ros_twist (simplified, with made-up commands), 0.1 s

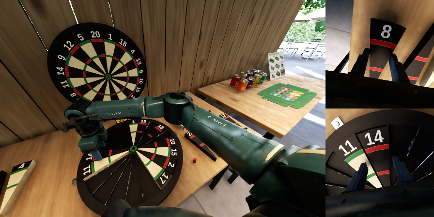R 452 125 860, 0 3 -100, 99 -14 0, 52. L 416 577 848, 0 0 -100, 21 -98 0, 42. Base. Camera 112 -30 1274, 76 -28 -59, -34 -94 0

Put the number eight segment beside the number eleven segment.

right_twist: {linear: {x: 0.030, y: -0.077, z: 0.074}, angular: {x: -0.04, y: 0.01, z: -0.27}}
right_gripper: {position: 0.056}
left_twist: {linear: {x: -0.003, y: -0.055, z: 0.139}, angular: {x: 0.00, y: -0.01, z: -0.58}}
left_gripper: {position: 0.036}
cmd_vel: {linear: {x: 0.000, y: 0.000}, angular: {z: 0.00}}
